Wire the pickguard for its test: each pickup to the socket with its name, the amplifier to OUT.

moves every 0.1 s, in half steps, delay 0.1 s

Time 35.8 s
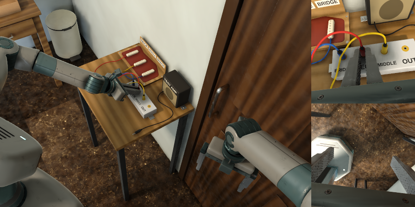C554 R559718336500600500587500450128e576611263 L492772463563567540553500415010e373689436

hold
hold
hold
L493494493495500506500e512474505
L481486482488500516500e523436510
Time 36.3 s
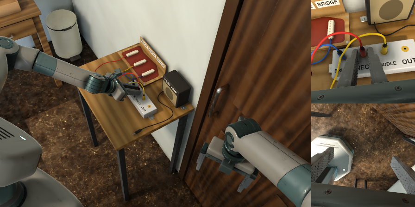C554 R559718336500600500587500450128e576611263 L492772463563567539553500415020e373688436

L472476466481500529500e542394514
Re500498506 L463470449476500541500e566364512
L465470432469498551500e582362505
L471468416465498558500e598382498
L482472402461498562500e611412492
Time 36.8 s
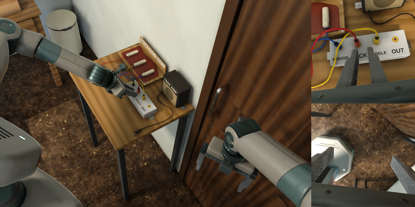C554 R559718336500600500587500450128e576611263 L486767454543586527554500416020e384666438

L493474390460498564500e627432484
L503480382459498565500
L511486379457498564500
L520494382457498564500
L523502387458498562500
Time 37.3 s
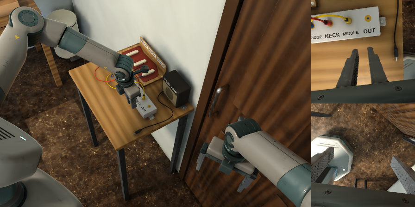C554 R559718336500600500587500450128e576610263 L487764435506600505555500417020e404657435

L523510399460498561500
L524516413461498557500
L519522430462498552500
L514528447466498548500
L510530463472498542500
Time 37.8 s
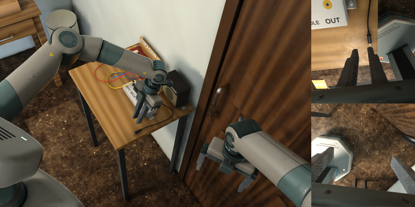C554 R559718336500600500587500450128e576610263 L492767417464590475556500417020e438672423

L506530476474498536500
L502522486481500526500
hold
L496504496
L496500499500500503500
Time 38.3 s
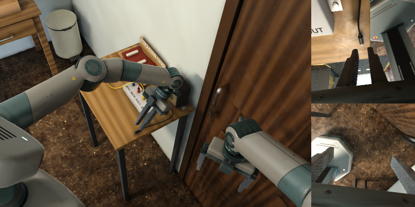C554 R559718336500600500587500450128e576610263 L493772413450579464557499418020e452686412

hold
hold
hold
hold
L494516497501500499500
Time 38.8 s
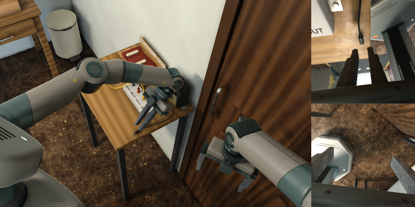C554 R559718336500600500587500450128e576610263 L493772414449578464557500418020e453686411

L491534497
L491548497
L494548497
L496536499
L496526499
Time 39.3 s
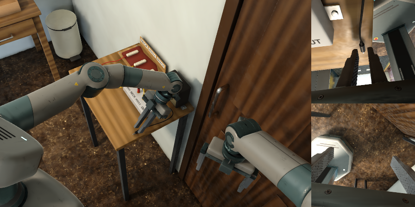C554 R559718336500600500587500450128e576610263 L493779413449579465557500418020e453691410

L496514499
L496508499
hold
hold
hold
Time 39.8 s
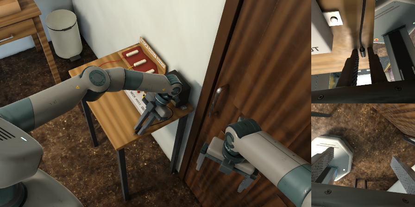C554 R559718336500600500587500450128e576610263 L493782413449579465557500418020e454694408

L496502499501500499480
hold
hold
L496502499500500500500
hold
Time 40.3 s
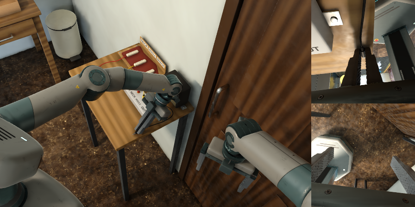C554 R559718336500600500587500450128e576610263 L493782413450579465557500418010e454693408

hold
hold
hold
L496482502505500491500
L497462503514500483500e451424558
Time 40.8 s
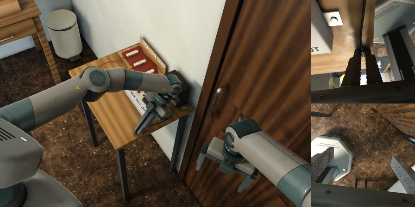C554 R559718336500600500587500450128e576610263 L493782413450579465557500418010e454693409

L496442507520504470500e427386582
L496432510524506462500
L496432519528508452500
L500434527531510447500
L503440535533512441500
